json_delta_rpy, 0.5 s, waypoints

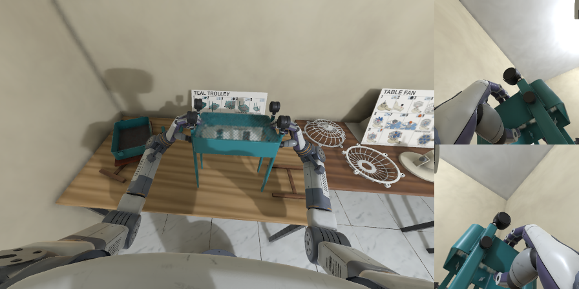R 524 -164 298, 0 100 1, 22 -1 98, 53, tips 15 11 124, 24 80 126, 6 80 125, -10 42 56, -22 42 51. L 526 109 300, 0 -100 0, -22 0 -98, 53, tips 15 -10 124, 24 -78 125, 6 -78 125, -10 -43 56, -22 -41 51. Base. Head 5 49. Camera 129 6 679, 65 5 -76, 8 -100 0

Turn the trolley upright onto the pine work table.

{"right": {"position": {"x": -0.9, "y": 20.9, "z": 0.0}, "rotation": {"roll": -0.1, "pitch": 20.8, "yaw": 0.0}, "grip": 0.40, "thumb": {"thumb_x": 1.3, "thumb_y": 22.9, "thumb_z": -3.0}, "index": {"index_x": -0.5, "index_y": -7.2, "index_z": -0.5}, "middle": {"middle_x": -0.2, "middle_y": -8.4, "middle_z": -1.5}, "ring": {"ring_x": -0.5, "ring_y": -0.5, "ring_z": 0.6}, "little": {"little_x": 0.7, "little_y": -0.8, "little_z": 0.7}}, "left": {"position": {"x": -0.7, "y": 22.1, "z": 0.7}, "rotation": {"roll": 0.3, "pitch": 21.0, "yaw": 0.1}, "grip": 0.40, "thumb": {"thumb_x": 1.4, "thumb_y": -23.0, "thumb_z": -2.8}, "index": {"index_x": -0.6, "index_y": 8.3, "index_z": -1.0}, "middle": {"middle_x": 0.1, "middle_y": 8.6, "middle_z": -1.9}, "ring": {"ring_x": -0.1, "ring_y": -0.5, "ring_z": -0.3}, "little": {"little_x": 0.4, "little_y": 0.0, "little_z": -0.1}}, "base": {"forward": -0.1, "left": -0.2, "turn_left": 0.0}, "head": {"pan": 0.1, "tilt": 0.0}}
